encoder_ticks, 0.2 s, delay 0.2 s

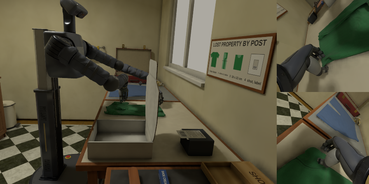R joints 56 -4 -88 81 62 -56 -11, 365 216 27, 0 -6 -100, -7 100 -7, 35, tips 15 22 124, 21 72 125, 4 72 125, -12 73 122, -28 75 109. L joints 60 35 -75 58 109 -49 -75, 646 189 25, 17 -4 -99, -25 97 -8, 36, tips 15 -22 124, 21 -72 125, 4 -73 125, -12 -72 122, -28 -75 109. Torso joints 689. Base. Camera 495 -1186 442, 0 97 -23, 100 1 5
2685,2001,1046,2969,2755,1410,1918,35,15,22,124,21,72,125,4,72,125,-12,73,122,-28,75,109,2736,2444,1199,2706,3284,1496,1197,36,15,-22,124,21,-72,125,4,-73,125,-12,-72,122,-28,-75,109,689,0,0,2048

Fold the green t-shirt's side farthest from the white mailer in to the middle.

2677,2000,1042,2959,2751,1419,1911,35,15,22,124,21,72,125,4,72,125,-13,73,122,-28,76,109,2730,2436,1203,2693,3286,1497,1185,36,15,-21,124,21,-73,125,4,-73,125,-12,-73,122,-28,-74,109,689,0,0,2048
